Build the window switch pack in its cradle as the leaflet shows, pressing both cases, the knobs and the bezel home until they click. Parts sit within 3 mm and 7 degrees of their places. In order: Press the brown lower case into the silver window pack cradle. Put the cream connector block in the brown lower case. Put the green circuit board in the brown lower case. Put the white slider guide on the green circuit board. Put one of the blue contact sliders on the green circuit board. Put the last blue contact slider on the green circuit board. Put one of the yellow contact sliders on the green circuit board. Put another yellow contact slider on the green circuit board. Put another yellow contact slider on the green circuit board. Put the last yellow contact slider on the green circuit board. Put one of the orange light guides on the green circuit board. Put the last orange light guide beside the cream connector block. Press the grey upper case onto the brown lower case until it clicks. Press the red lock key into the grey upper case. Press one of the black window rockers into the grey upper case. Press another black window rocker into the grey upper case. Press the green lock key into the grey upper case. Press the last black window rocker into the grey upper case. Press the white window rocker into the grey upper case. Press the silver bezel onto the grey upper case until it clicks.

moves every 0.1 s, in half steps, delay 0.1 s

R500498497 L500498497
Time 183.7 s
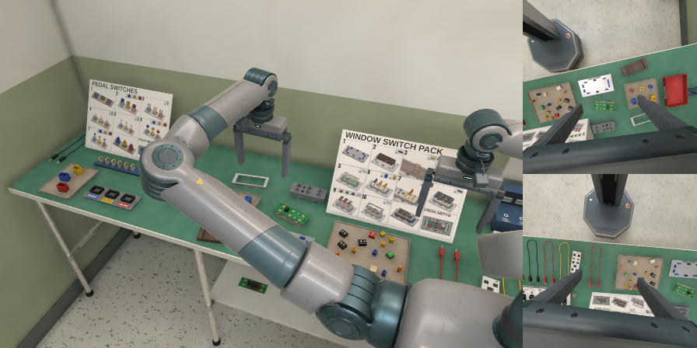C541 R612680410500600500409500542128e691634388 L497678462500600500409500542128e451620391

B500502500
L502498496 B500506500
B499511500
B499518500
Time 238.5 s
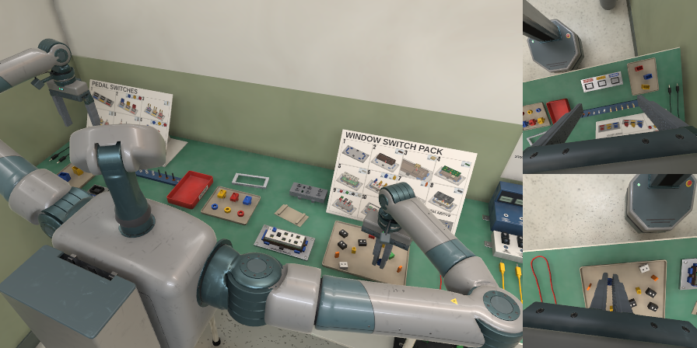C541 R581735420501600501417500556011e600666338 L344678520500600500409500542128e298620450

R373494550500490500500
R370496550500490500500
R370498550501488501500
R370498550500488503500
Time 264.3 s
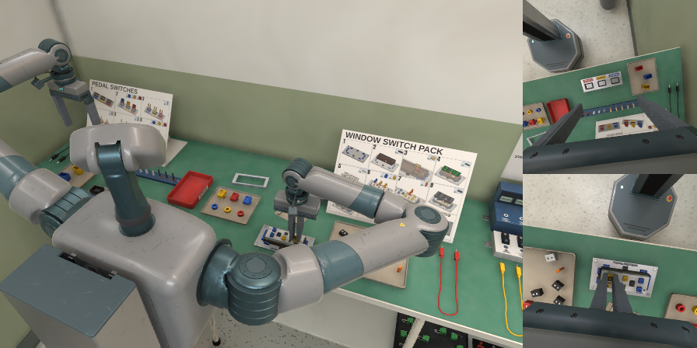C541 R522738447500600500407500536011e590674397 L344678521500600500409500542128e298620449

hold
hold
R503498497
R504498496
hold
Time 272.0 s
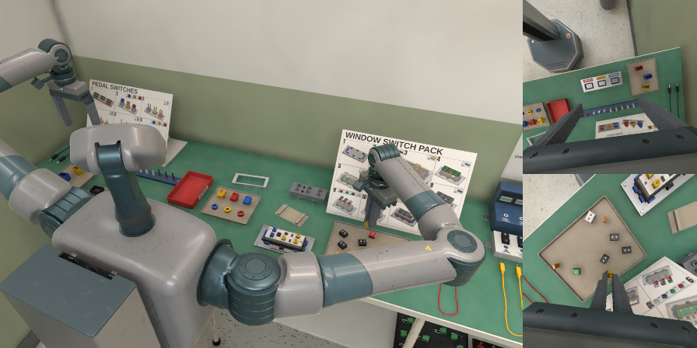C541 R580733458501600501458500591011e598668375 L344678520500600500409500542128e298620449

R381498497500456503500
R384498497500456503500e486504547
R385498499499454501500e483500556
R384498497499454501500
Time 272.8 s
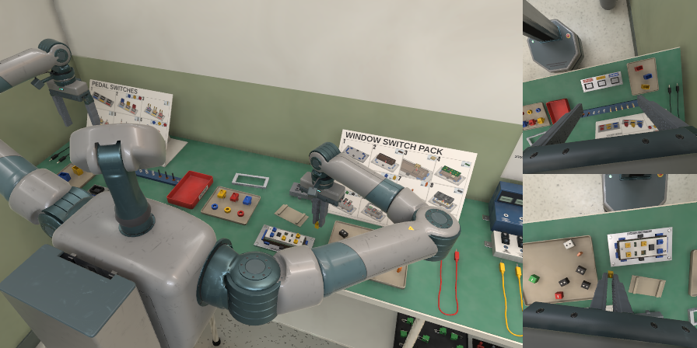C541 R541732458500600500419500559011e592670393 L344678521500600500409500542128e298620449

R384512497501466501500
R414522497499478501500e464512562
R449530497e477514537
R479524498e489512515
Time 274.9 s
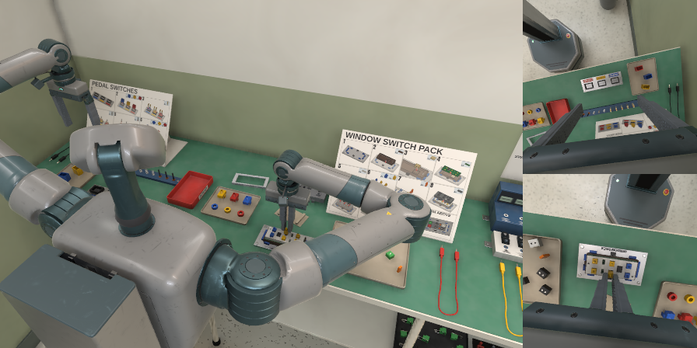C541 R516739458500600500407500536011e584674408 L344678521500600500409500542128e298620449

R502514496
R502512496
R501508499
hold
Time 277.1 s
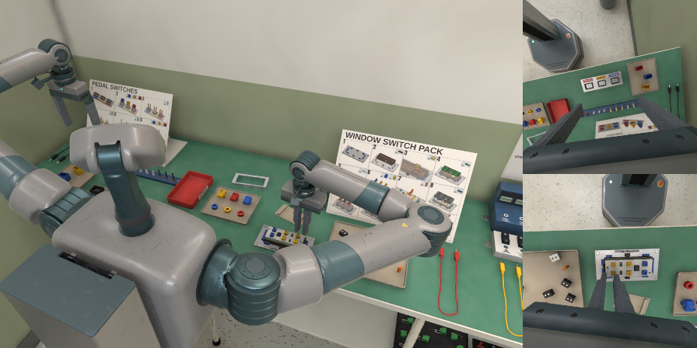C541 R529735451500600501418499558016e592672393 L344678521500600500409500542128e298620449

R617506435500594500500
R596512445499574499500
R567520461499546499500
R537522478499522499500
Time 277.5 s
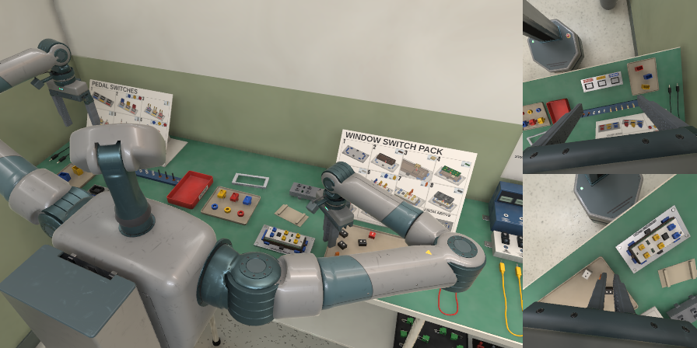C541 R549736440500600501462499593016e599671370 L344678520500600500409500542128e298620449

R516514488500508500500
hold
hold
hold
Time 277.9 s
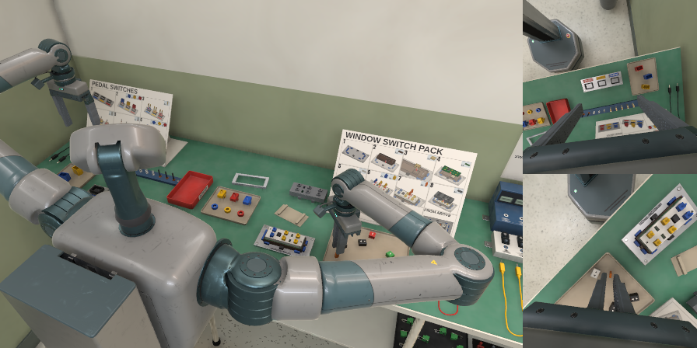C541 R554739437500600500472500596016e600672365 L344678521500600500409500542128e298620449

R500508500
R500516500500498500500
R499524501
R497524500
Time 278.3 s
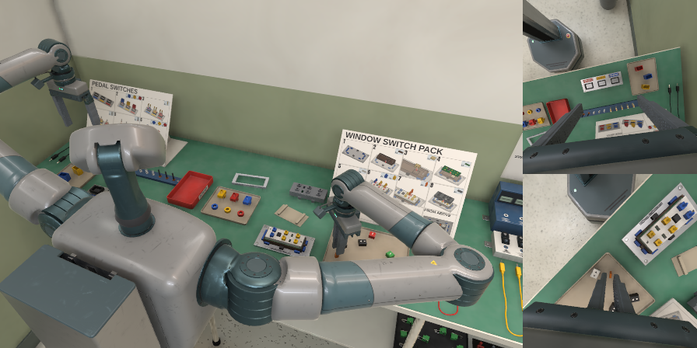C541 R554740437500600500471500596016e600672365 L344678521500600500409500542128e298620449

R499522499
R500514497
hold
R500502497
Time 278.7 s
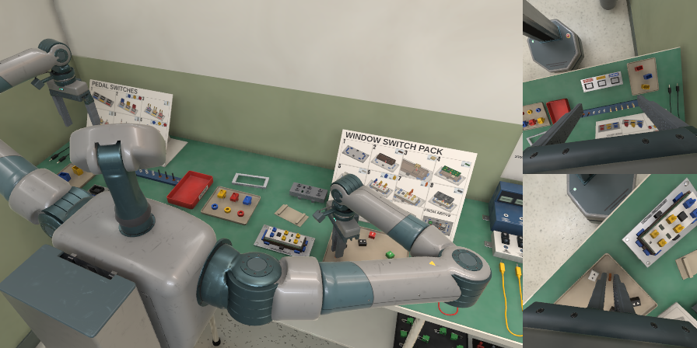C541 R554744437500600500471500596016e599674365 L344678521500600500409500542128e298620449

hold
R499500499500500500484
hold
hold
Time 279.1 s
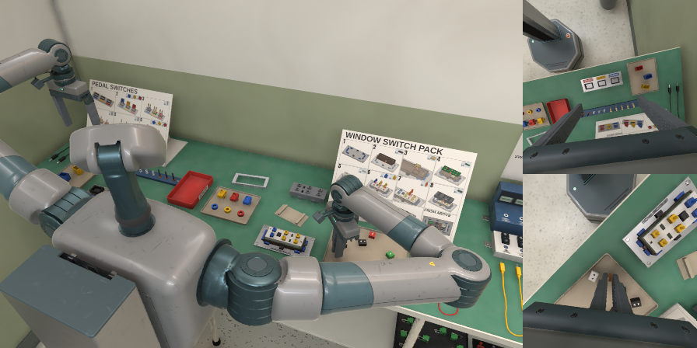C541 R554745437500600500471500596011e599674365 L344678521500600500409500542128e298620449

hold
R501494499
R501470499
R497446500500498500500
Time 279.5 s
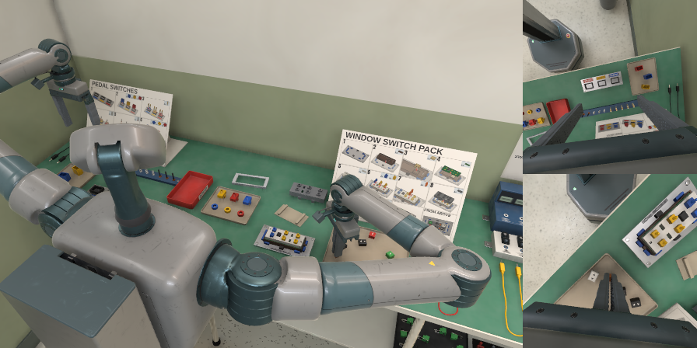C541 R554744437500600500471500596005e599674365 L344678521500600500409500542128e298620449

R484432506500492500500
R461434516500478500500
R430450533500450500500e484478584
R401468546500420500500
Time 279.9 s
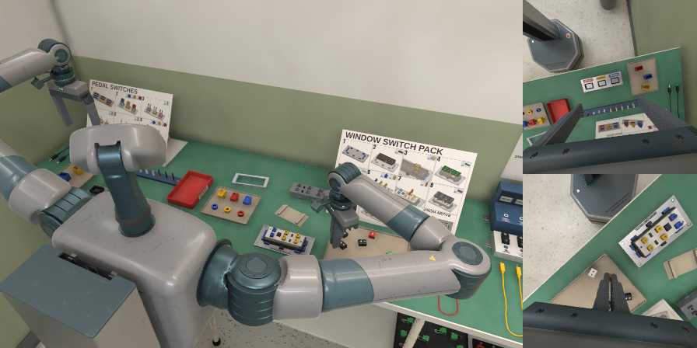C541 R550733439500600501464499593005e599671368 L344678520500600500409500542128e298620449

R384484557500400500500
R378494559500394500500
R387506554500408500500
R403514545500430500500
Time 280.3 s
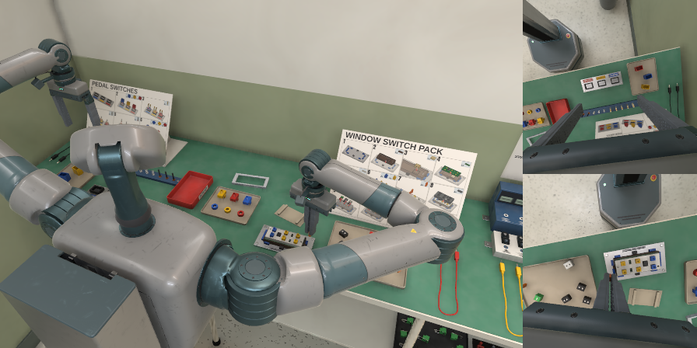C541 R530731449501600500418500558005e594669389 L344678521500600500409500542128e298620449

R436524528501458501500
R465530512
R489524502
hold
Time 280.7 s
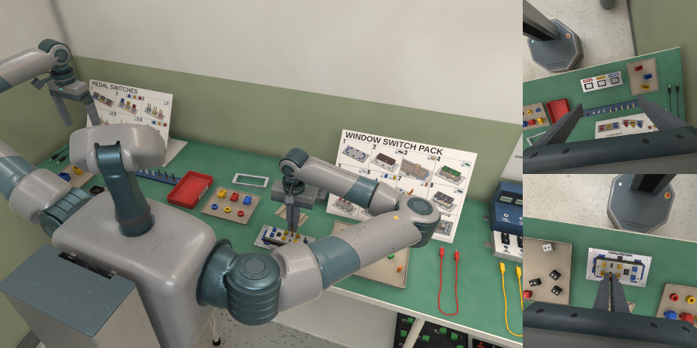C541 R519735454500600500407500536005e587672403 L344679521500600500409500542128e298620449

hold
hold
R500500497
R500502497
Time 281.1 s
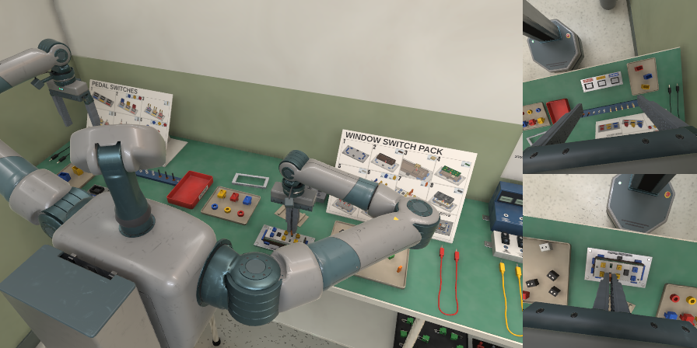C541 R519736454500600501407500536005e587674403 L344678521500600500409500542128e298620449

R500508497
R501510499
R501514499
R501514499
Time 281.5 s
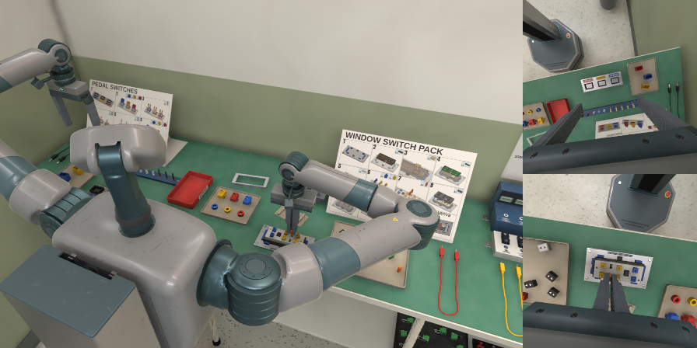C541 R519737454500600500407500536005e587674403 L344678521500600500409500542128e298620449

R501516499
R501520499
hold
hold
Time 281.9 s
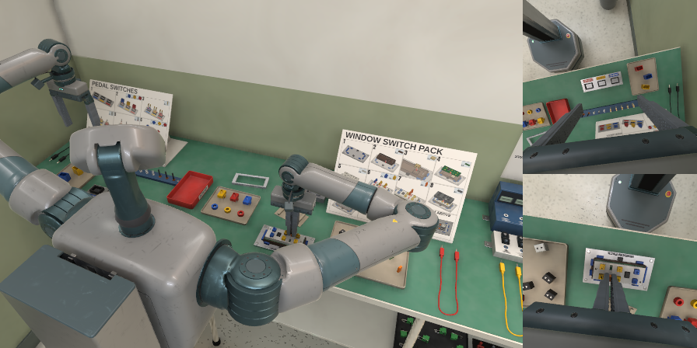C541 R519740454500600500407500536005e587676403 L344678521500600500409500542128e298620449

hold
R500498497500500500500
hold
hold
hold
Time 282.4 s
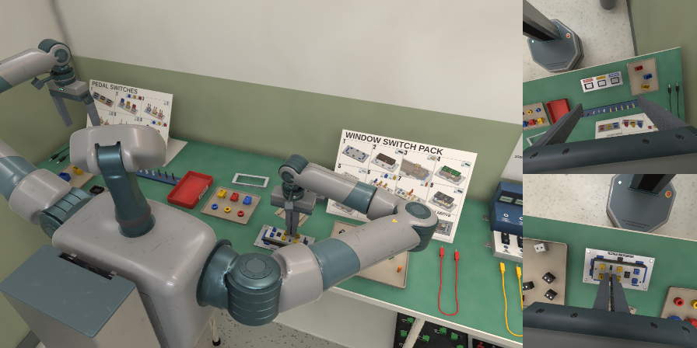C541 R519740454500600500407500536005e587676403 L344678521500600500409500542128e298620449

R500498497500500500510
R501498499500500500505
hold
hold
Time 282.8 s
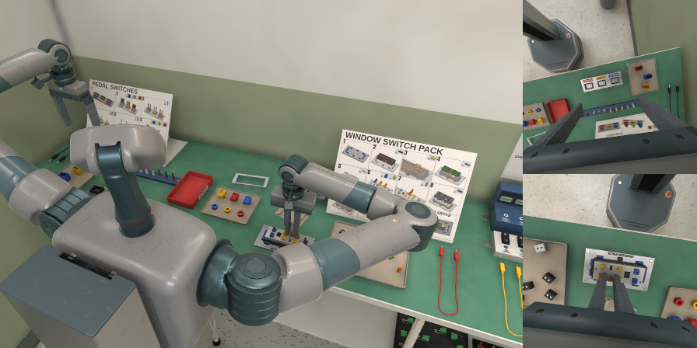C541 R519740454500600500407500536009e587676403 L344678521500600500409500542128e298620449

R500494497
R500482497
R501472499
R501470499
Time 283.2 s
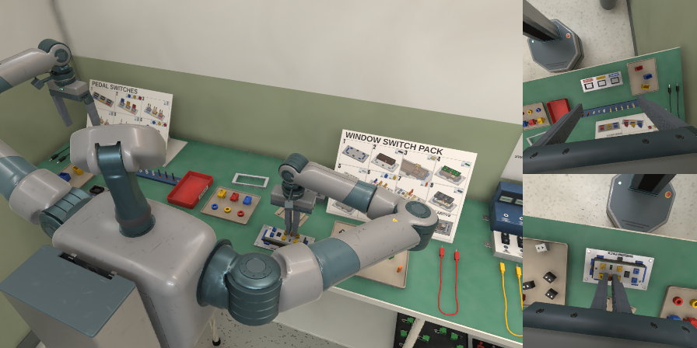C541 R519739454500600500407500536009e587675403 L344678521500600500409500542128e298620449

R509476495
R528486486500502500500
R558494475500506500500
R593498462500514500500
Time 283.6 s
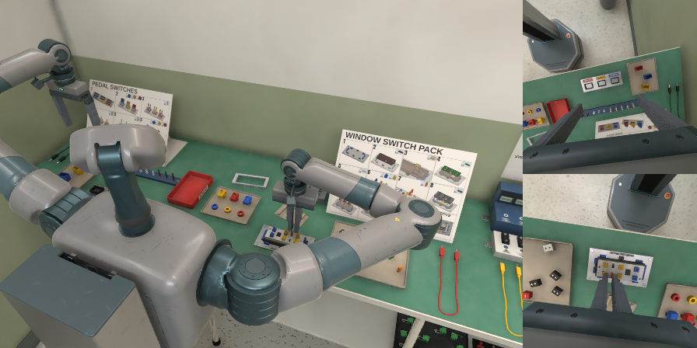C541 R522735453500600500407500536009e588673402 L344679521500600500409500542128e298620449

R618500452500522500505
R634500446500530500500
R640500443500534500500
R642500442500538500500e534480364
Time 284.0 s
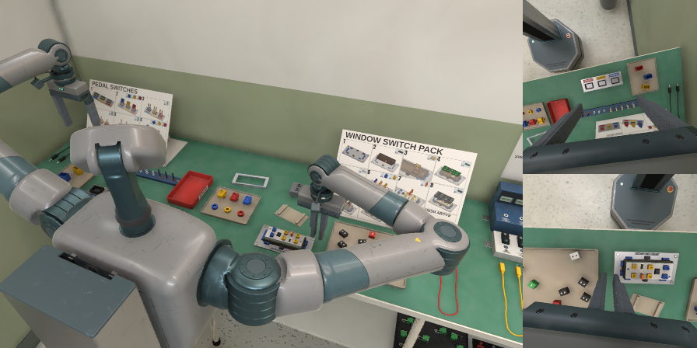C541 R542735446500600500413500549014e596672383 L344678520500600500409500542128e298620449

R643500441500540500500
R644500442500542497500
R644500442500542497500
R644500442500540497500
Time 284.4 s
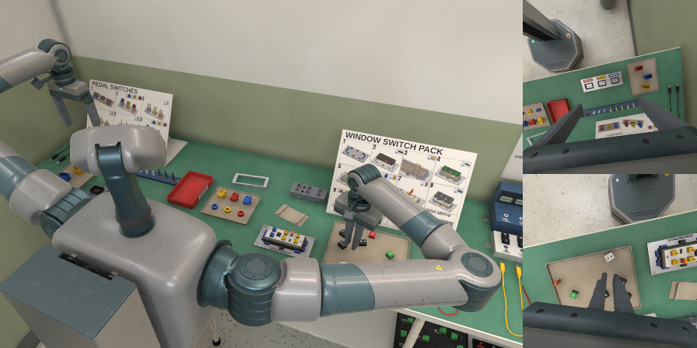C541 R567735436500600500427499568014e600669360 L344678520500600500409500542128e298621449

R640500443500536500500
R632504446500532500500
R611510453499526499500
R581518467500516497500
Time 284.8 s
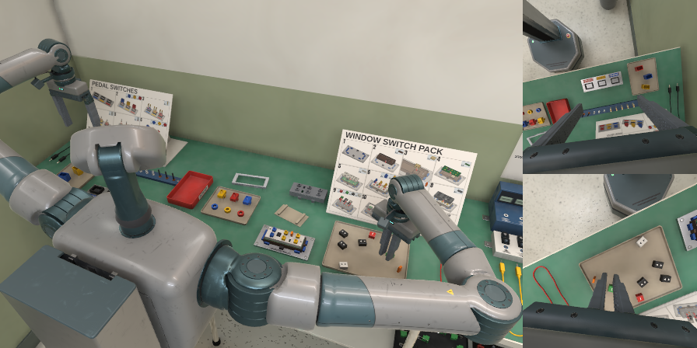C541 R588735427499600500442499581014e601668343 L344678520500600500409500542128e298620449

R549520480500508497500
R522516488
hold
hold
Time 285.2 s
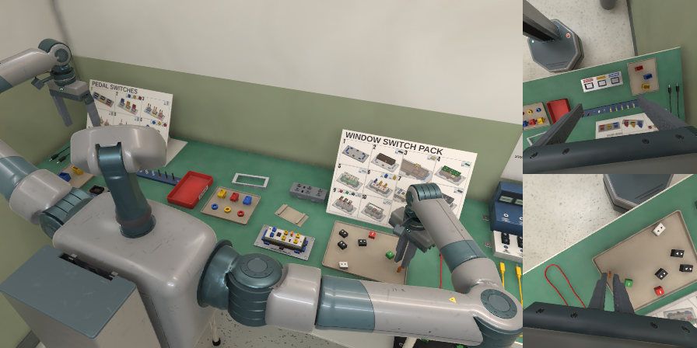C541 R599739423500600500448500585014e600668338 L344678521500600500409500542128e298620449

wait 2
R500498500
R500502500
R500510500500502500500
R499518499
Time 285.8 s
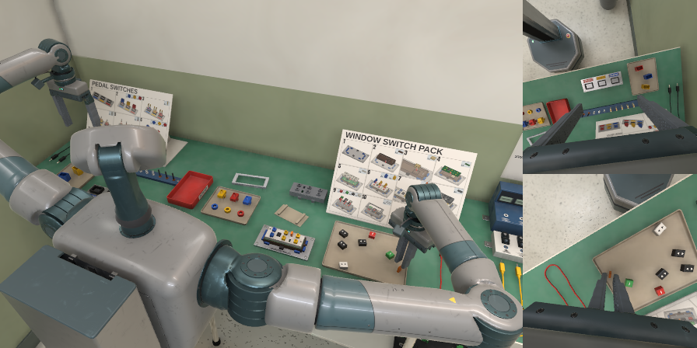C541 R599739423500600500448500585014e600668338 L344678520500600500409500542128e298620449

R499524499
R499522499
R500518497
R500512497
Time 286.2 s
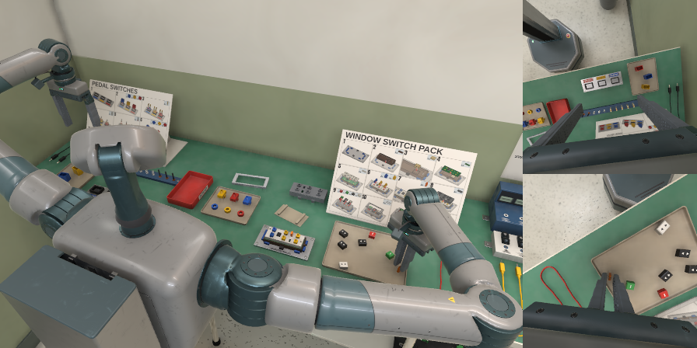C541 R599743423500600500449500586014e600669338 L344678520500600500409500542128e298620449

hold
hold
hold
R500498500500502500485
hold
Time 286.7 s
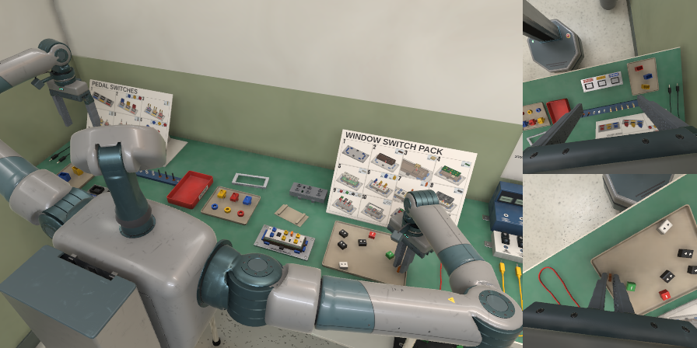C541 R599745423500600500449500586014e600669338 L344678520500600500409500542128e298620449

hold
R499498499
R499488499
R499464499
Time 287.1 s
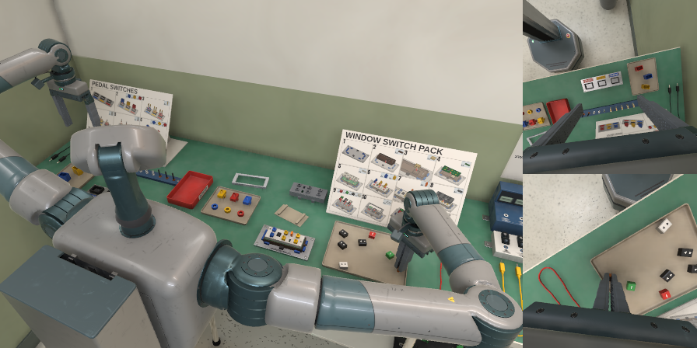C541 R599745423500600500449500586005e600669338 L344678520500600500409500542128e298620449

R492442500500498500500e501482501
R474432507500496500500e502480509
R447438513500490500500e503482521
R415456526500484500500
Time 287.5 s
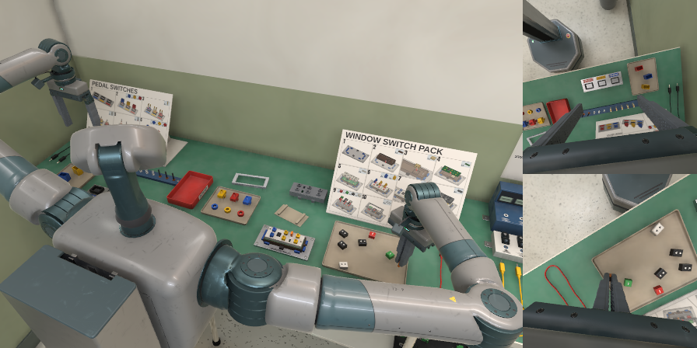C541 R598737423500600500449500586005e600667338 L344678520500600500409500542128e298620449

R392472533500478500500
R378486538500472500500
R371492539500468503500
R369496537500466503500
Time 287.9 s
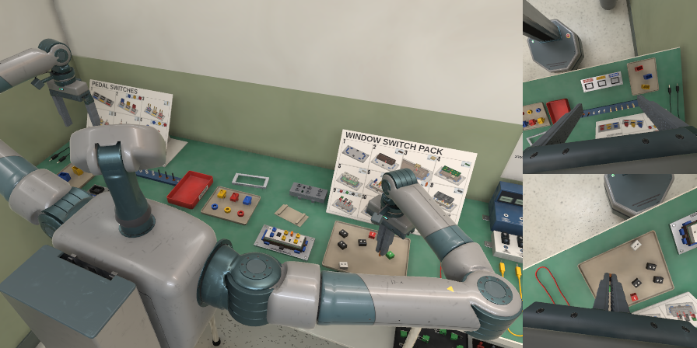C541 R584731428501600500441500581005e601667346 L344678520500600500409500542128e298620449

R369498537500466503500e495508596
R369498537500464500500e492506604
R369498537500464500500e486508613
R369500537501464501500e479510616
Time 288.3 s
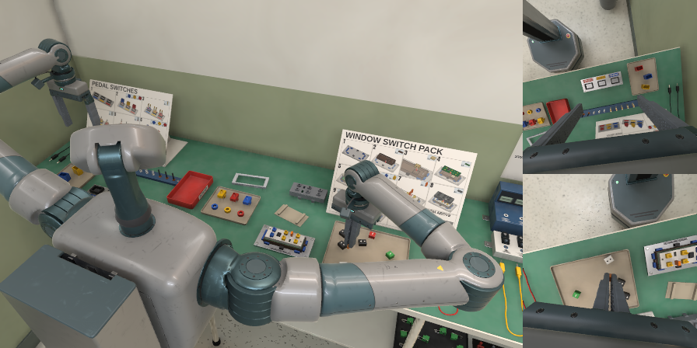C541 R559731436501600500424500565005e600668362 L344678520500600500409500542128e298620449

R371498539500466503500e470512625
R371500539500468503500e462508628
R376502536499472501500
R384508532500476500500
